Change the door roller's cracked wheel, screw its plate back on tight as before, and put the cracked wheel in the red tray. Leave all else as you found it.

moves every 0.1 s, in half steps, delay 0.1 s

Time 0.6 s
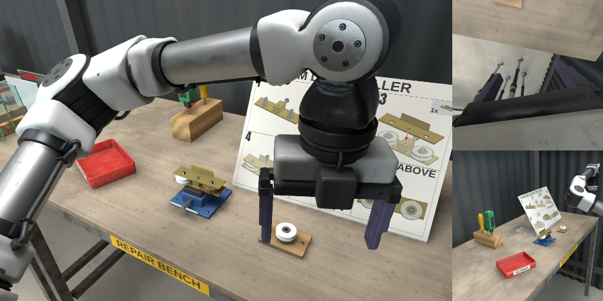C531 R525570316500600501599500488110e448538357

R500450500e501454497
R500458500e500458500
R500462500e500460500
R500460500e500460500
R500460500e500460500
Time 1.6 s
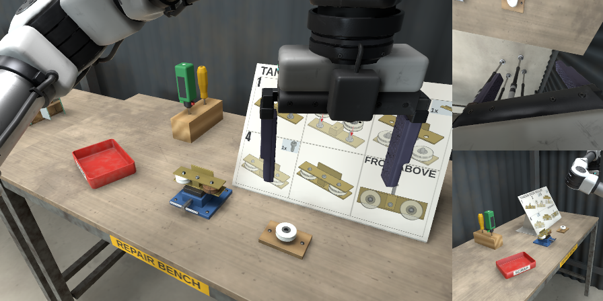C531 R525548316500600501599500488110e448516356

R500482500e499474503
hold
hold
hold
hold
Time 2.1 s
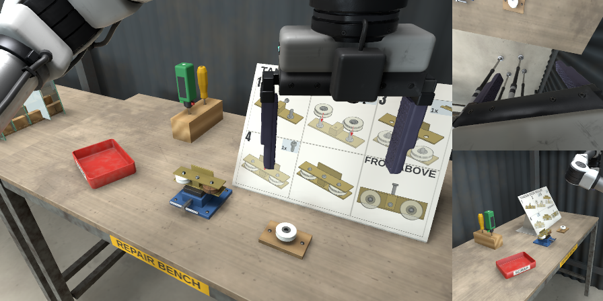C531 R525545316500600501599500488110e448511357

hold
B504500500
B516500500
B532500500
B546500500
B554500500
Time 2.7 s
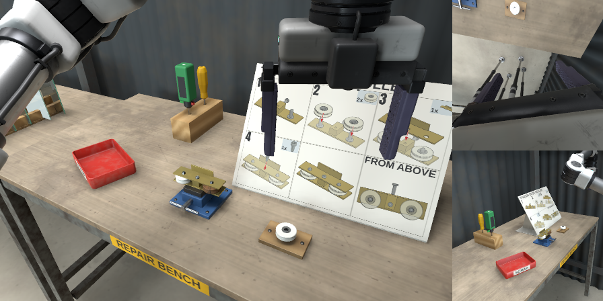C531 R527544327500600501599500488110e449511368

B555500500
B548500500
B534500500
B517500500
hold
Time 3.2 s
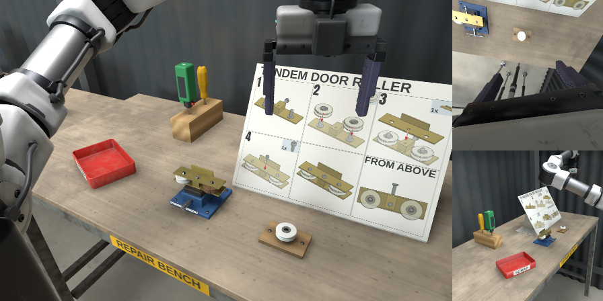C531 R529545349500600500599500488110e452511388

hold
hold
hold
hold
hold
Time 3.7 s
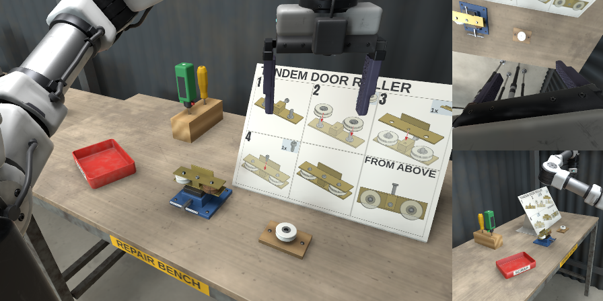C531 R529544348500600501599500488110e452511388

R486504526503492501460
R469508558506484504460
R453512585509478505460
R447512595511476506500
R445514600514474507500
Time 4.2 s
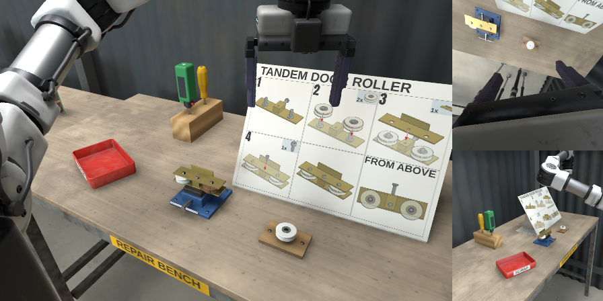C531 R521547363497600506600503502099e440511391

R446512602514474507467
R446512602512474508500
R444514603512474508500
R443514601514472507500
R445512600513472505500
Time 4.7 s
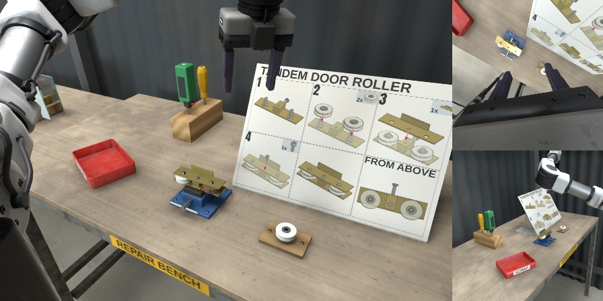C531 R508550387489598515597507524066e428512391

R445512600513474505500
R445514600511474506500
R447516601512474508500
R450518602512474508500
R453520603513474505500
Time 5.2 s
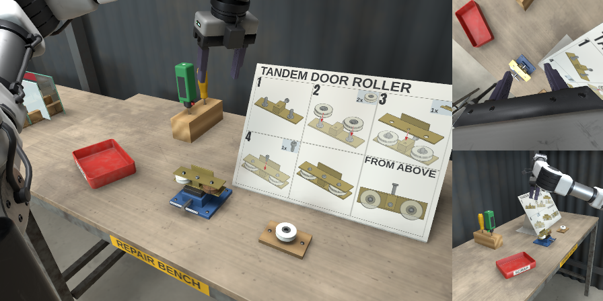C531 R494554414480596521588508547066e417512390

R457524603513474505500
R462530603514474507500
R468534603514472507500
R473538605514472507500
R480542604516472506500
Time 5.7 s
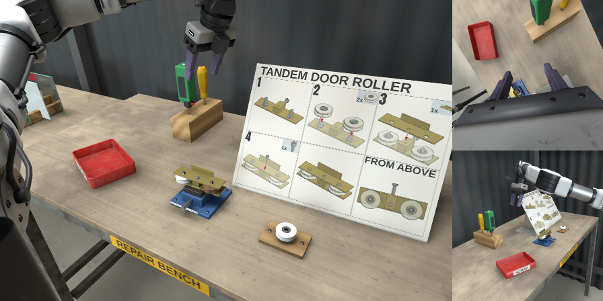C531 R483561441469592525573506568066e417515391

R485546602516472506500
R492548596514472507500
R498544582513476505500
R503538565511480504500
R503522536
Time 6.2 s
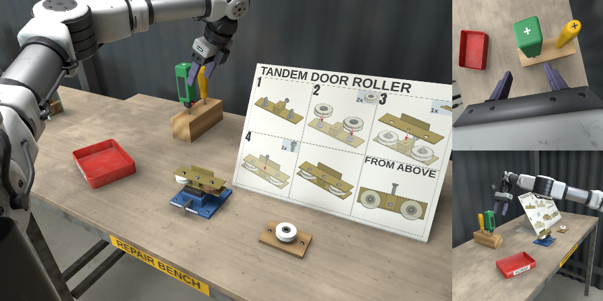C531 R480573465457587526554502584066e430523395

hold
R504500500
R504500500502500499500
hold
R502500499
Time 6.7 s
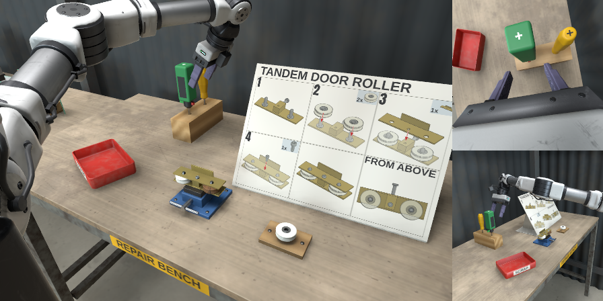C531 R480575468456586526552500586066e435525396

R496500502
R473504517
R448508535
R438510542
R442510538500500500460
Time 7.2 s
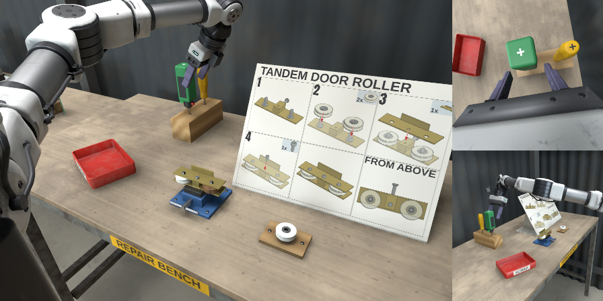C531 R472576473456586526551500586066e431526396

R464506523501500502460
R481502511501500502460
hold
R498500501500500500460
R502500499500500500460
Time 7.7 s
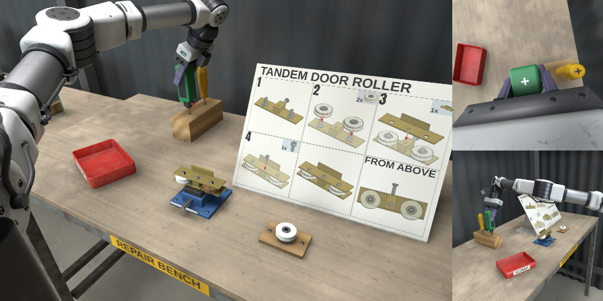C531 R467577477455585527552500586042e429526396

R502500499500500500490
R502500499500500500490
R500500500499500498490
hold
hold
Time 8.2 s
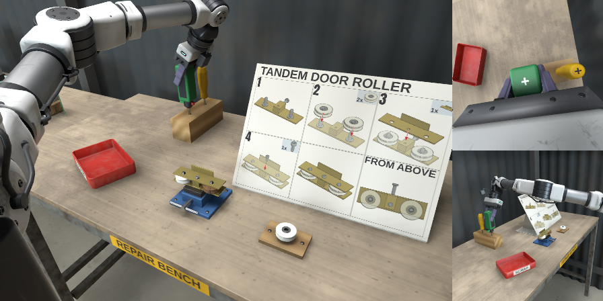C531 R467577477456586527552500586042e429526396

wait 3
R502500499
hold
hold
R502468499
R502434499
R501408497
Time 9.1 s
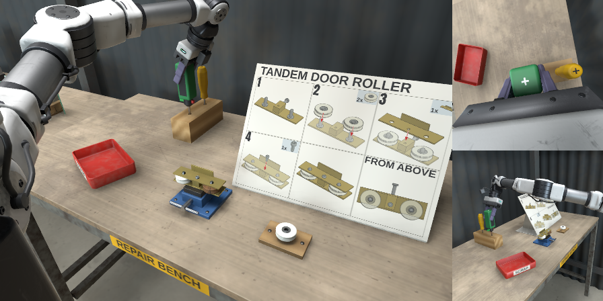C531 R467573477456586527552500586042e429526396

R502406495500502500500
R507418481500510500500
R513436461500520500500
R517460431501526502500e433468483
R517478404501528502500
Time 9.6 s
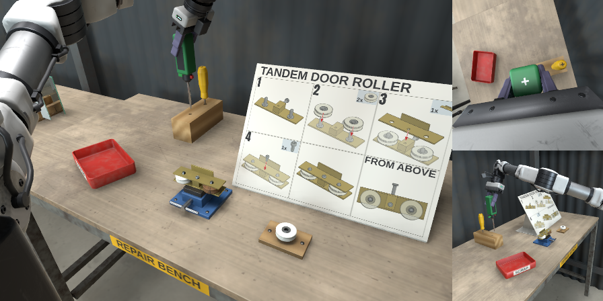C531 R469553471459586531560500580042e428515392

R518494391498528501500
R517498389498528501500
R517502389498528501500
R516502387498528501500
R516502387498528501500
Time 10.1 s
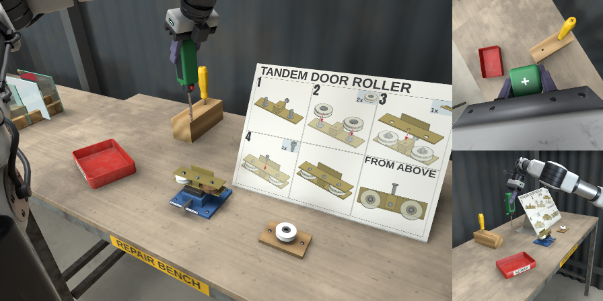C531 R473552443467585541578500562042e409508386

R519500388498528501500
R519500388498528501500
R519502388498528501500e476496487
R516504387498526501500e482498490
R518506391498524501500e491498495
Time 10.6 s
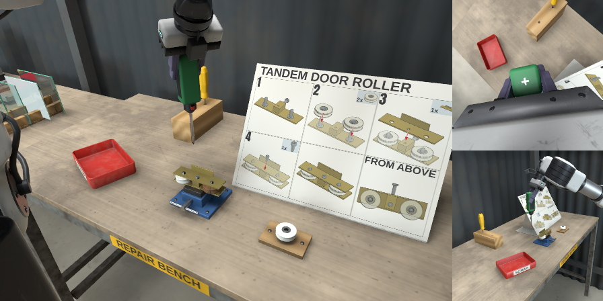C531 R478552414479585548592501540042e400505381

R515516407500522500500
R512526431497520499500
R507524462497512499500
R503514488
hold
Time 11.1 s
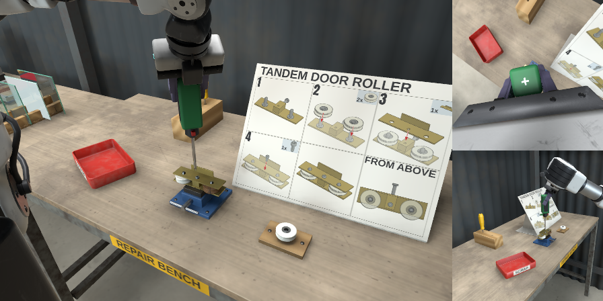C531 R481557396486585550597501525042e399505381

R500500500
hold
hold
R504506498
R504514498
R504518498
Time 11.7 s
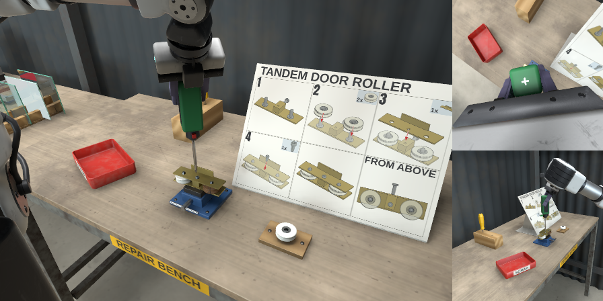C531 R481559396486585550597501525042e399506381

R502516499
R500514500
R500512500
R500514500
hold
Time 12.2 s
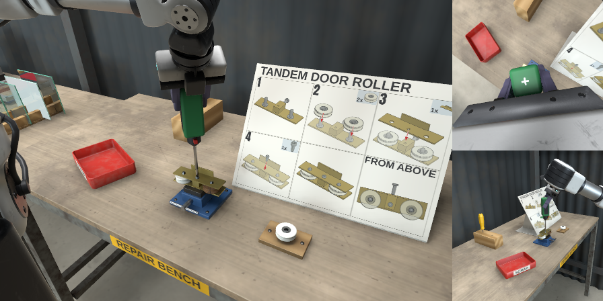C531 R481561396486585551597501525042e400506382

hold
hold
hold
hold
hold
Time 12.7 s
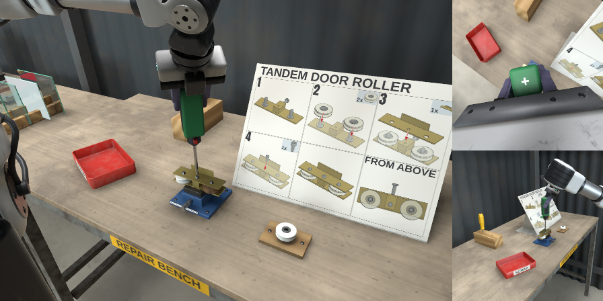C531 R481561396486585551597501525042e400506382

R499512503
hold
R499512503
hold
R500512500
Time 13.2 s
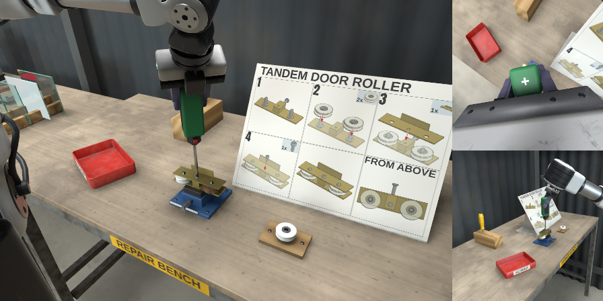C531 R481561396486585551597501525042e400506382

hold
hold
R499512503
hold
hold
